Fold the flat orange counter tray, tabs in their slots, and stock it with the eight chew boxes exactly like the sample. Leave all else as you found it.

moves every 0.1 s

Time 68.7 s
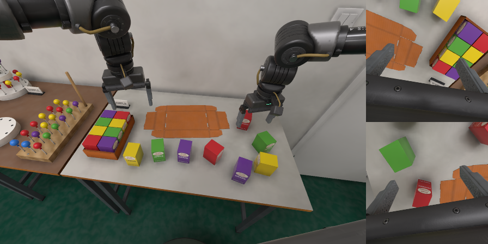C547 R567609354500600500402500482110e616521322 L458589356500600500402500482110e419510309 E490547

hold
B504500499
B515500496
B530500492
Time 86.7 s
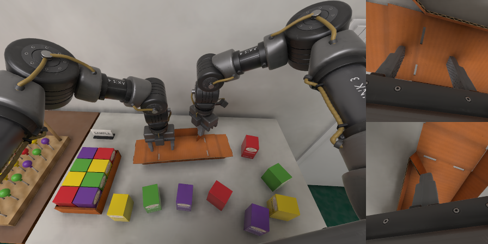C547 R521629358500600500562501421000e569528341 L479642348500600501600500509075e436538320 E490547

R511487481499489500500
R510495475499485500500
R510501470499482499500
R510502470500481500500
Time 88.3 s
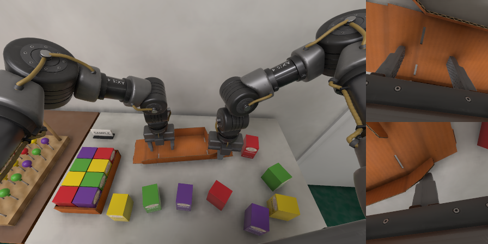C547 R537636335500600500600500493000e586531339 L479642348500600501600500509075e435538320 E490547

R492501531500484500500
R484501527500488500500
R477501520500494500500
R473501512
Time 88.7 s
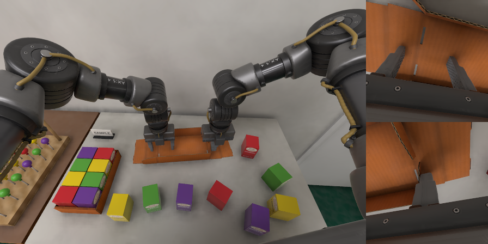C547 R531636344500600500600500508000e582532340 L479642348500600501600500509075e436538320 E490547

R471501503
R472501495
R477501489
R483501486e483498501
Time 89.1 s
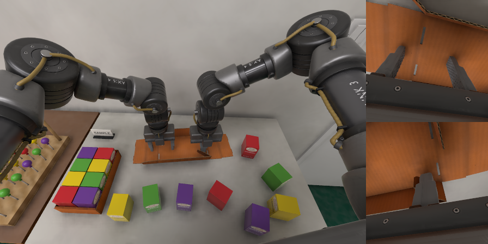C547 R521636341500600500600500507000e572532342 L479642348500600501600500509075e436538320 E490547

R491502490
R497500497
R503492507499500500500
R509483514
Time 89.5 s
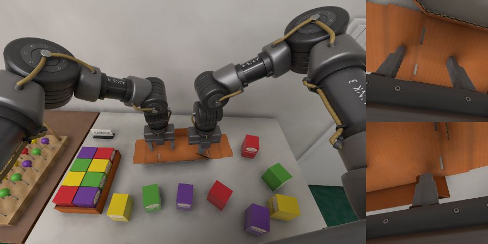C547 R520634340500600500600500508000e570531341 L479641348500600501600500509075e436538320 E490547

R519479516
R530480515 L499511501500498500500
R541488518 L499502501500493500500
R549496522e544493489 L499490500500485500500
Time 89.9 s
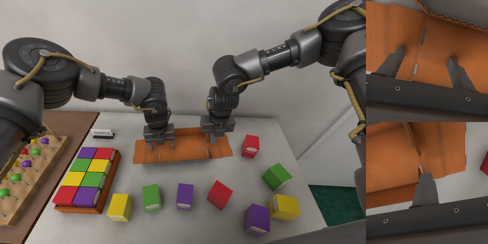C547 R533627346500600500600500508000e583525338 L479641347500600500599500514075e436537319 E490547

R553501524e544498488 L501473499500474500500
R552501523e546508488 L502460495500464500500
R547506517e540516490 L506466487500454500500
R540513512 L509481480500447500500
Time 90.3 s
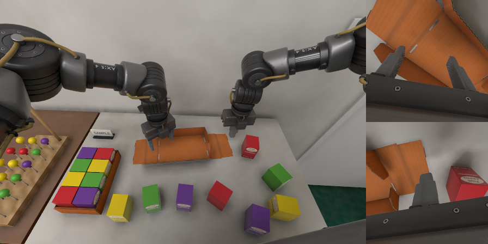C547 R553628355499600499600501508000e600528333 L481628344500600501578500563075e432532318 E490547

R528517509 L512491476499442500500e496506501
R517516504e513514497 L512496475499440499500e499506501
R508509501 L511502477500445500500e504500500
L509509480500455500500e505505501
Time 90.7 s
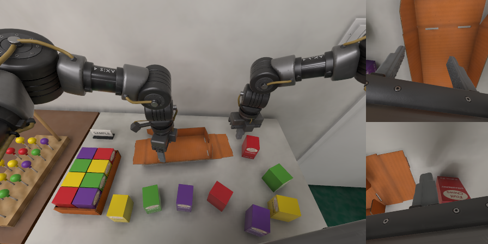C547 R560633356500600499600500508000e606533331 L486627334500600501511499599075e432533318 E490547

L506521487500471500500
L502531494499486500500
L500532499
L500523500
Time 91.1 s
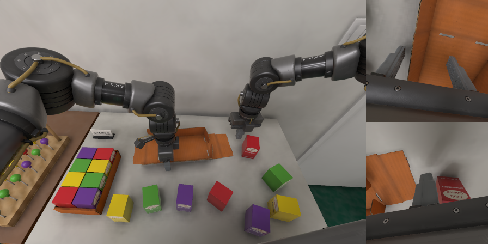C547 R560633356500600499600500508000e607533331 L487638332500600500492500600075e434541319 E490547

L500512500
hold
hold
hold
hold
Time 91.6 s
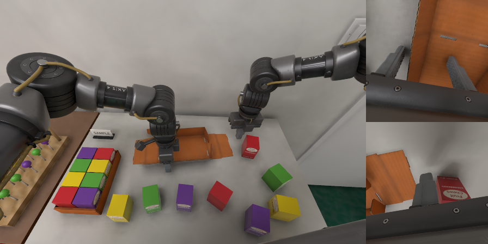C547 R560633356500600500600500508000e606533331 L487640332500600500492500600075e434544319 E490547

hold
R500499499
R500499498
R500499498
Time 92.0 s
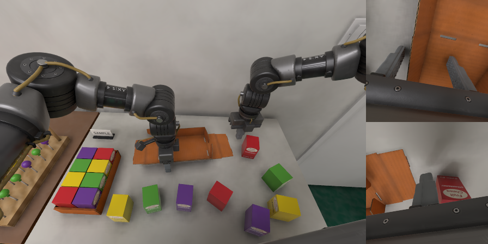C547 R560633355500600499600500508000e606533331 L487640332500600500492500600075e434544319 E490547

hold
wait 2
R500500500500500500536 L500500499500499500460
L500500498500499500460
R499504500 L499500498500499499460
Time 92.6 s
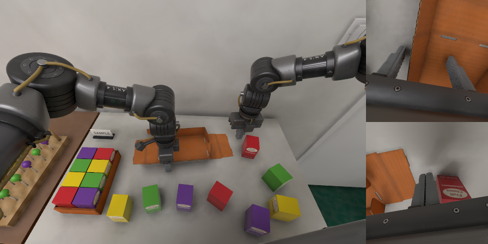C547 R560633355500600499600500508008e607533331 L487640332500600500491500600065e434544319 E490547

R499508501500499500500 L499501498500500499460
R499514502 L499501499500500500460
R499518502501499500500 L500500500500500500463
R499519501
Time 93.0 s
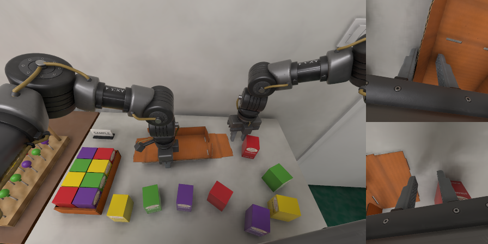C547 R560638356500600500600500509036e606536332 L486641331500600500491500600027e433544319 E490547

R499515501
R498509500
R497504499 L499502500
R495502499 L500506500
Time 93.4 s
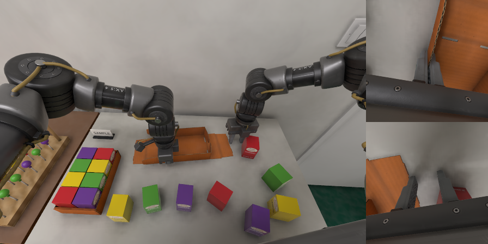C547 R559642356500600500600500509036e604539333 L486640331501600500491500600001e433544319 E490547

R495502499 L500510500
R494501499 L500512500500500500500
R494500499499500501500
R493497500499499505500
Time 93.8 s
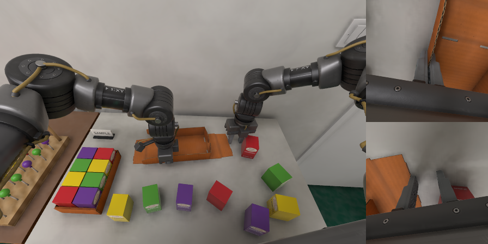C547 R558642357500600501600500508034e603539334 L486641332501600501491499600001e432544320 E490547

R493492500498499510500
R491488499498499514500
R489487499498500514500
R486488499498500511500
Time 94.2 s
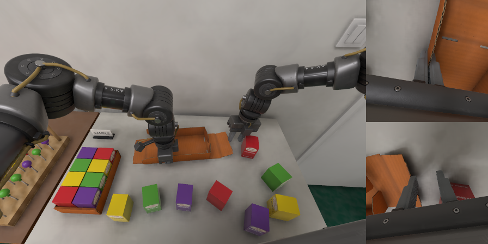C547 R557638357486599500599514508034e611539330 L486640332501600501491499600001e432544320 E490547

R484488499499499508500
R481489499499499505500
R478492498
R476497498499499499500
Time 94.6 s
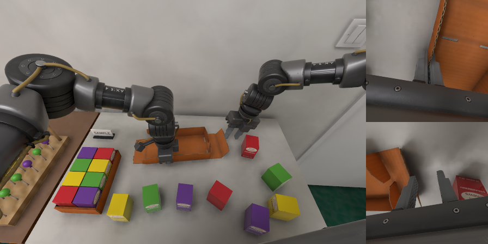C547 R551633356479598499597521508036e613538329 L486641332501600501491499600001e433544320 E490547

R477503498500499496500e475495513
R485510499500500496500
R494515501500500496500
R501516502500500494500
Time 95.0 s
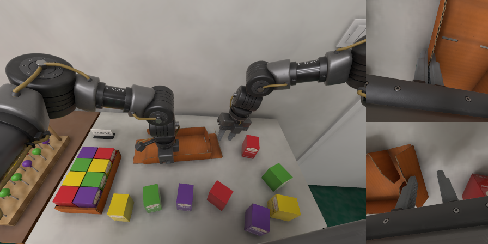C547 R545635355484599499598516509036e605537333 L487640332501600501491499600001e433544320 E490547

R503516502500500492500
R504513502500500490500
R506511502501500490500
R505509502501500493500
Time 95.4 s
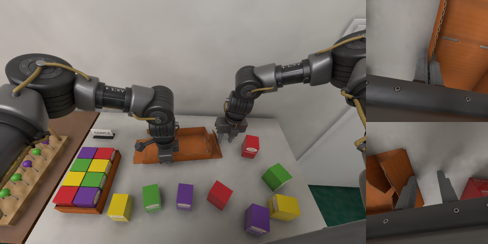C547 R547640355496600500600504509036e598538337 L486640332501600501491499600001e433544320 E490547

R503509501500500496500
R497507501
R493504501
R492499501500500505500
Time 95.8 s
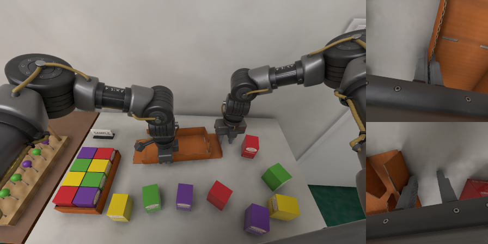C547 R547641355500600500600500509034e595539338 L486640332501600501491499600001e433544320 E490547

R492494501499500512500
R491489501498499516500
R488486500498499517500
R486486500499500516500
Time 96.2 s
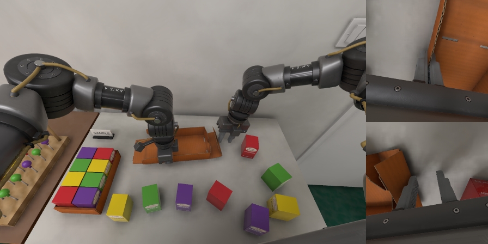C547 R545638355484599499598516509034e605540334 L486640332501600501491499600001e432544320 E490547

R484486499499500517500
R481486498498499517500e522503488
R481489497498499516500
R479492495498499515500
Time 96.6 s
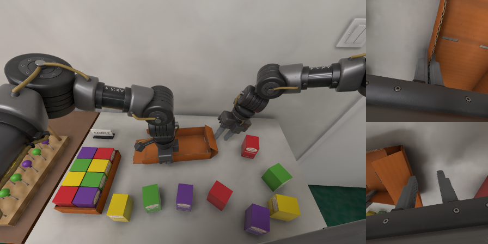C547 R540632354463593497592537508036e614541329 L486640332501600501491499600001e433544320 E490547

R477494494498500513500
R475497494499500509500
R474498495499500505500
R474501496
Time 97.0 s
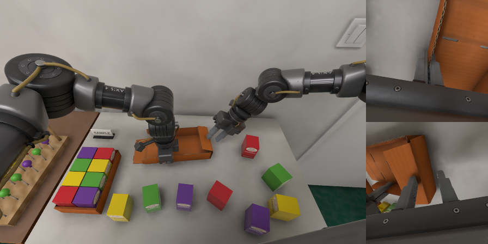C547 R530630352451587496587549508036e615545328 L486640332501600501491499600001e433544320 E490547

R475503498500499500500
R483507500501499493500
R493510501501500485500e465487517
R497512502501500481500e455483519
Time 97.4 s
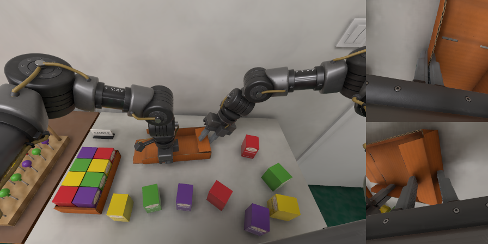C547 R523631351459591497591541508037e605543334 L486640332501600501491499600001e432544320 E490547

R498513502501500480500
R501511502502500480500
R505510502502500481500
R509506503501500485500
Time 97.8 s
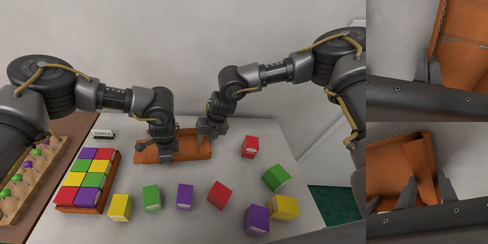C547 R524636351486599499599514509036e587538340 L486641332501600501491499600001e433545320 E490547

R512501503501500489500 L500511500
R514499504501500492500 L500506500
R512499504501500494500 L500502500
R507500503500500496500 L500501500
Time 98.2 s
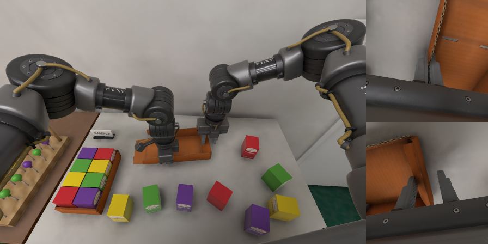C547 R528636351498600500600502509037e581536340 L487641331501600501491500600001e433545320 E490547

R504500501
hold
hold
hold
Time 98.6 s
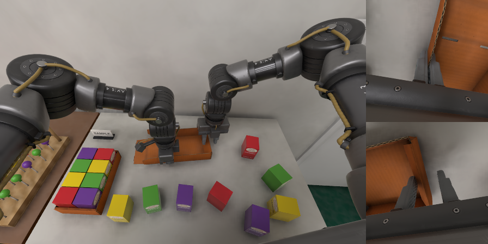C547 R529636351499600500600501509037e581535340 L487641331501600501491500600001e433545319 E490547

L498501499
hold
hold
R502500500500509497540 L498504499
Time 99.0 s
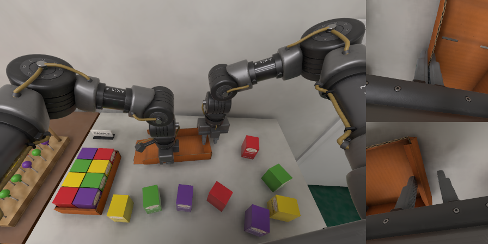C547 R529636351499600500600501509037e581535340 L487641331501600501491499600001e433545319 E490547

R503499499500518494540 L498506499
R503498499500526491540 L498507499
R503497499499532490540e478498502
R503495500497537489540
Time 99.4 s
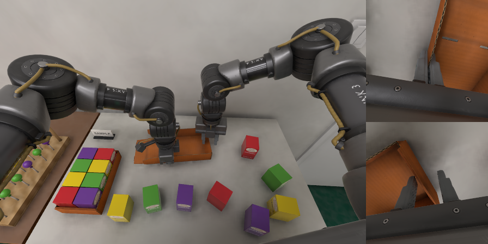C547 R529635350509600498597491478038e575535341 L487641332501600501491499600001e434545320 E490547

R503493500496539488540e474496501
R498492499494540488527e470494500
R495493499493540489500e472493499
R493495499494538493500e484499500
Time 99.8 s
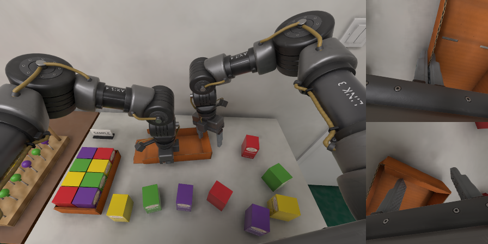C547 R529631350519597482569474432080e564532341 L487640332501600501491499600001e433544320 E490547

R493497500496536496500e496504501
R495499499498530498500
R497501500499524499500
R501501501500517499500
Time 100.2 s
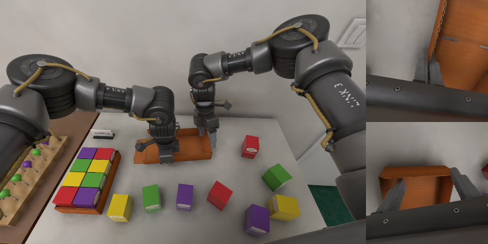C547 R526630349512595472533469411080e565535342 L487641332501600501491499600001e433545320 E490547

R504503501500511499500
R505505500
R506508500
R506513501
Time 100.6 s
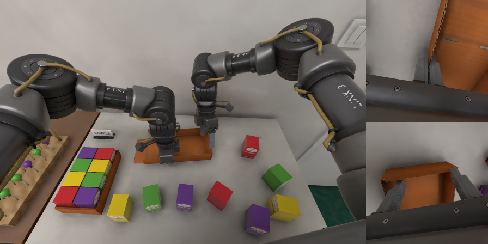C547 R526631349509595471525470408080e567536342 L487641332501600501492499600001e434545320 E490547

R505516501
R504517501
R503517500500501499500
R502517500
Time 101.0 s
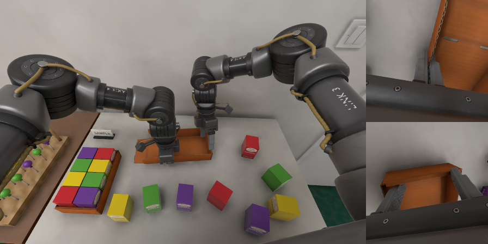C547 R526633350509595469524468408081e566539343 L487641332501600501492499600001e434545320 E490547

R500516500
hold
R500515500
hold
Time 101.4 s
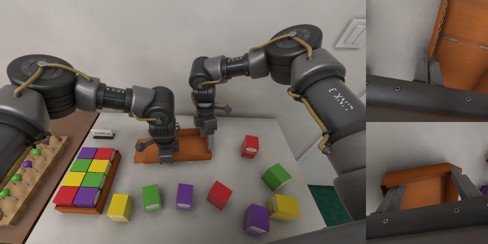C547 R526634350510594467523466409081e564539343 L487641332501600501492499600001e433545320 E490547

hold
R499508500 L498503500499499500523
R498500499 L498501500
R494493496 L498500500
